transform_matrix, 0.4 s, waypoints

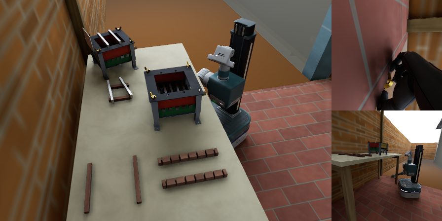R 248 -728 1, -13 -68 -72, 98 -19 1, 29, tips 15 16 107, 16 78 108, 6 44 74, -10 40 66, -21 39 59. Base. Camera 1172 808 1594, -44 -58 -68, -77 63 -4
matrix: 0.146 0.981 -0.127 0.248 0.708 -0.193 -0.680 -0.728 -0.692 0.009 -0.722 0.001; gripper: 0.029; thumb: 0.015 0.016 0.107; index: 0.016 0.078 0.108; middle: 0.006 0.044 0.074; ring: -0.010 0.040 0.066; little: -0.021 0.039 0.059
base: 0.000 0.000 0.000

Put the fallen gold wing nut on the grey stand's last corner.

matrix: 0.145 0.982 -0.123 0.248 0.710 -0.190 -0.678 -0.726 -0.689 0.011 -0.725 0.000; thumb: 0.018 0.015 0.107; index: 0.016 0.078 0.107
base: 0.000 -0.001 0.000
